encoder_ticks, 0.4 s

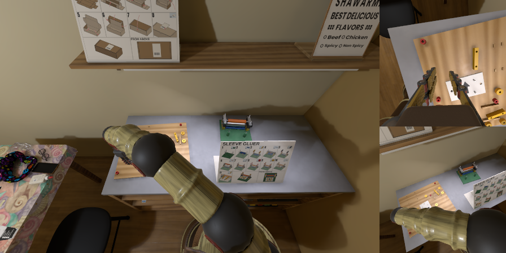R joints -65 41 24 64 -1 51 -32, 340 656 103, 1 0 -100, 99 13 1, 36. Torso joints 268. Base. Camera 49 218 931, 60 13 -79, 22 -98 1
1310,2509,2320,2772,2042,2629,1679,36,268,0,0,2048

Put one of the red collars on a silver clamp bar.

1242,2592,2282,2685,2045,2668,1744,36,268,0,0,2048
